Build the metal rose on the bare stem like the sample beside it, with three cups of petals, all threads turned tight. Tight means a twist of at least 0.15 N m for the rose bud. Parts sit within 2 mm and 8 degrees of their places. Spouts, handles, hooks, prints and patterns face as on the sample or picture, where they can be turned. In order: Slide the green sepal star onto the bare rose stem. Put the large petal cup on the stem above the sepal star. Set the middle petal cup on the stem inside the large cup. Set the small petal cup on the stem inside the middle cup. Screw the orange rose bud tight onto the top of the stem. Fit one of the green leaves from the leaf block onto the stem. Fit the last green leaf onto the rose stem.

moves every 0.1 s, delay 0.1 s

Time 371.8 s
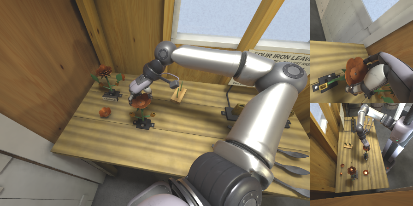C553 R484601327499600501406499466042t513502605i513576605m505537553r492536547e573557306 E469553

hold
hold
R499502499
R499506500
R499509500
R499510500t500510500i501490500
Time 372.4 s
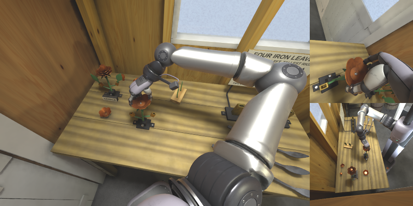C553 R484603327499600501406499466042t513502605i513576605m505537553r492536547e573557306 E469553

R499507499t500503500i500497500
Rt500499500i500501500
Rt500498500i500502500
Rt500497500i500503500
Rt500497500i500504500
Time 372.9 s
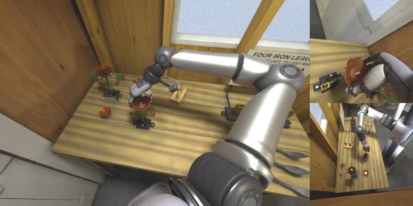C553 R484605327499600501406499466046t513499604i513578605m505537553r492536547e573558307 E469553

Rt500492499i500508499m500499504r500499504
Rt500494499m500500505
Rt500496500m500500506r500500505
Rm500500505r500499505
Rm500500504
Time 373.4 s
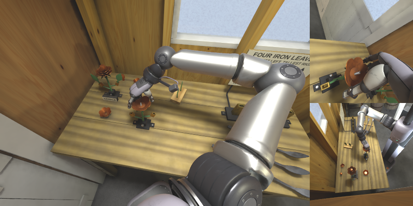C553 R484605327499600501406499466057t513492604i513586604m505537559r492535552e573558307 E469553

Rm500500503r500499503
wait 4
R499499499t500499500i500501500
R499494499t500498499i500503499
R499488499t500506501i500494501
R499480499t500507502i500491502e501499499
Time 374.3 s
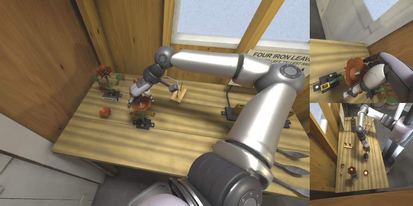C553 R484605327499600501406499466059t513490604i513588604m505537562r492534555e573558307 E469553

R498474499500502500500t500503501i500495501
R494472500500508500500t500501500i500499500
R488472502500516500500i500498500
R479477504500522500500t500507501i500491501m500500498r500500498
R472484505499525500500t500501500i500498500m500499500r499500500
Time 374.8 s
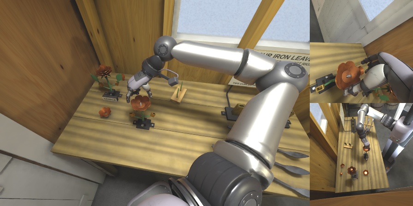C553 R483596327499600501404499472050t513496605i513581605m505537562r492534555e572555306 E469553

R467491506499526500500i500503500m500500501
R465496507500527500500t500498499m500500501r500500501
R465501507500527500500
R465504507500527500500
R466508507500527501500
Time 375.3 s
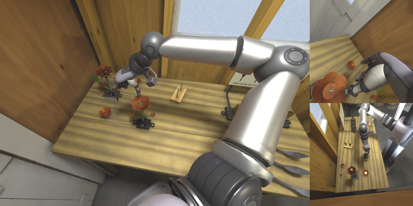C553 R472592330500600501400500506048t513498605i513581606m505536562r492534555e565546307 E469553

R467511507500527501500e464471500
R469516507500527501500
R471520506500527500500
R474524506500527500500
R475526506500527500500
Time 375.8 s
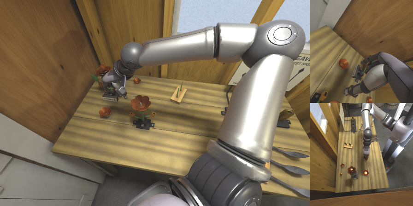C553 R459597333500600501409499541049t513497604i513581606m505536562r492534555e551534307 E469553

R476526507500527501500e446478492
R475525508500527501500e445485493
R474524508500528501500e444492495
R472523509500528500500
R471522508500528500500
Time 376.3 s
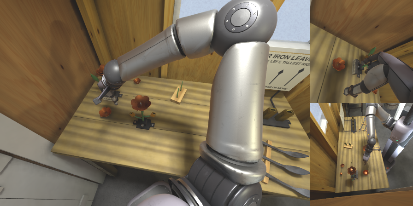C553 R450607337500600500429500570049t513497604i513581606m505536562r492534555e531526304 E469553

R471522508500527500500
R473524507500527501500
R475526507500527501500
R478528506500527500500
R481531505500527500500
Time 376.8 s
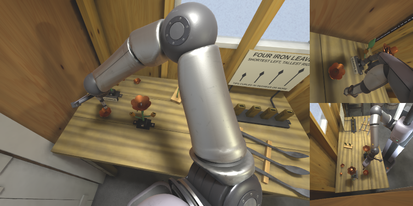C553 R440616340500600500458500591049t513497604i513581606m505536562r492534555e510529303 E469553

R485533504500527500500
R489534502500526500500e465528499
R494530501500522500500e472526500
R497524500501516500500e480521500
R499515499501510500500
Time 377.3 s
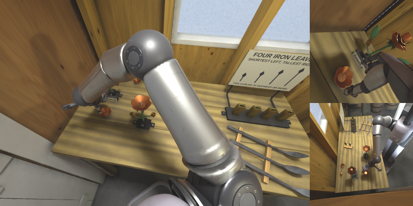C553 R435628342500600500489500599049t513497604i513581606m505536562r492534555e495539303 E469553

hold
hold
hold
hold
hold
hold
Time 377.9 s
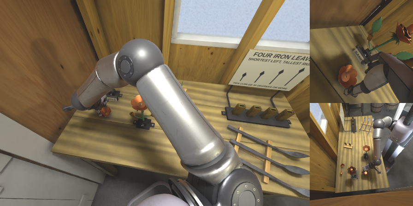C553 R434632342500600500501500600049t513497604i513581606m505536562r492534555e491541302 E469553

hold
R501499500
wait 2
R500505500500501500500
R500511500
R500521500500502500500
R500526501
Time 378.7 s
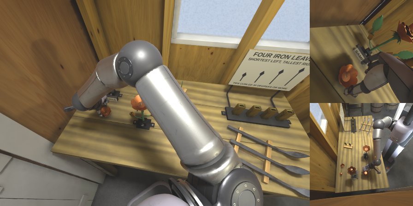C553 R434634342500600500502500600049t513497604i513581606m505536562r492534555e491542303 E469553

R500527500
R500523499
R500515499
hold
hold
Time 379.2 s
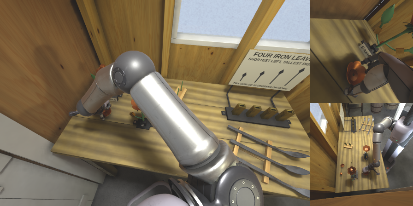C553 R434643343500600500503500600049t513497604i513581606m505536562r492534555e488548303 E469553

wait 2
Rt500505500i500497500
Rt500512500i500489500
hold
Rt500502500i500500499
Rt500507500i500495500m500500499r500500499
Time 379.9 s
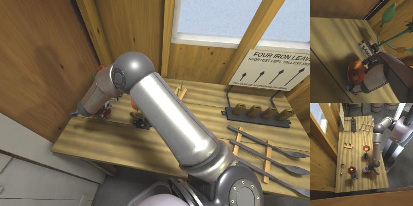C553 R434644343500600500503500600035t513506605i513572606m505536562r492534555e487548303 E469553

Rt500513499i500489499m500500497r500500497
Rt501515499i501486499
Rt501515498i501485498m500500497
Ri501486499m500500497r500500498
R500496499t501512498i501489499r500500498
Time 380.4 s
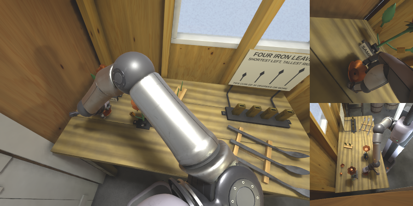C553 R434644343500600500503500600030t513510605i513569605m505537559r492534553e487548303 E469553

R500493499t500509499i500492500m500500497r500500498
R500490499t500507500i500494500r500500498
R501489499t500505500i500496500m500500498r500501498
Rt500504500i501496500r500501499
R500494499t500504500i501497500m500500501r500501501
